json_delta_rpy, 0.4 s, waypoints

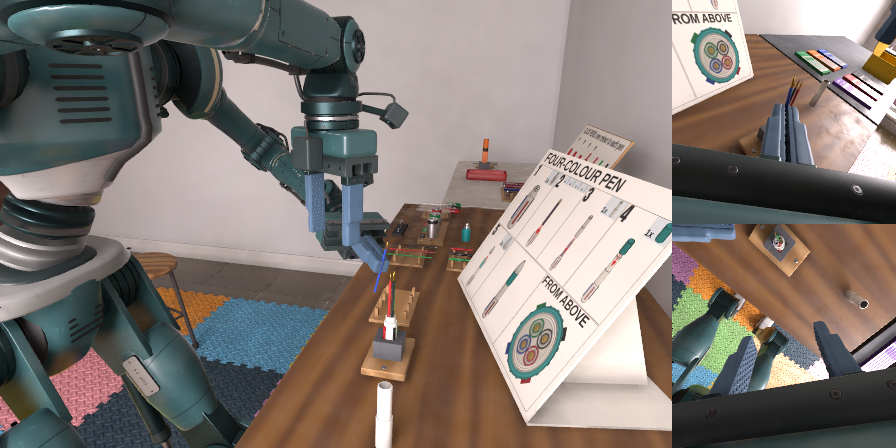R 401 22 210, 1 0 -100, 81 -59 0, 60. L 434 140 124, 62 -74 -25, -74 -66 10, 2. Base. Camera 569 -506 377, -29 92 -28, 96 30 -1

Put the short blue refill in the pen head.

{"right": {"position": {"x": -0.1, "y": 0.0, "z": 0.6}}, "left": {"position": {"x": 10.8, "y": -31.5, "z": -1.9}, "rotation": {"roll": -4.9, "pitch": -12.1, "yaw": -1.1}, "grip": 0.00}}
